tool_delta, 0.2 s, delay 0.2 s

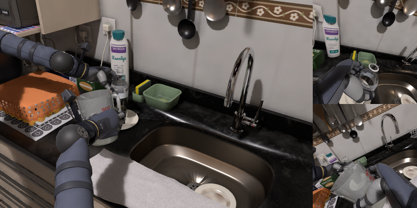R -160 470 715, -36 46 81, 90 -7 43, 93, tips 14 -7 124, 21 103 125, 4 99 126, -12 96 122, -28 97 106. L -124 481 913, 71 65 -27, -32 -4 -95, 56, tips 17 -8 124, 21 -79 125, 4 -78 126, -13 -75 121, -27 -73 109. Camera 635, 1 51 86, 100 -3 0

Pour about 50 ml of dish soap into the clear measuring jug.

R503448563518515499485t500531502i500492502m501491500r500496501l500501500 L488494494501499499485t500469495i500517497m501510498r500502500l500500500
